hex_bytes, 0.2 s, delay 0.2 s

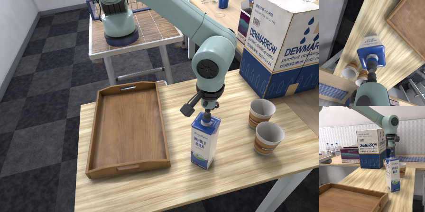R 93 469 397, 0 100 0, -86 0 52, 0. Camera 715, -7 71 70, 99 10 0

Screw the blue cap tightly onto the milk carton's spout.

7F780A8697FF7FF855FFF
